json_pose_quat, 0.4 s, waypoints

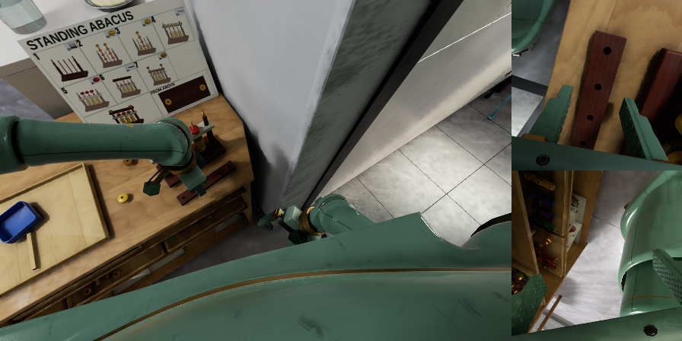R 238 -107 676, 9 56 -82, -63 -61 -48, 110. L 408 86 775, 0 0 -100, 91 42 0, 50. Camera 139 -16 1323, 44 -11 -89, -25 -97 0
{"right": {"position": [0.238, -0.107, 0.676], "rotation": [0.292, -0.895, 0.332, 0.060], "gripper": 0.110}, "left": {"position": [0.408, 0.086, 0.775], "rotation": [0.001, 0.539, 0.842, -0.001], "gripper": 0.050}}

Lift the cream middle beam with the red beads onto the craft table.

{"left": {"position": [0.422, 0.092, 0.935], "rotation": [0.001, 0.540, 0.842, -0.002]}}
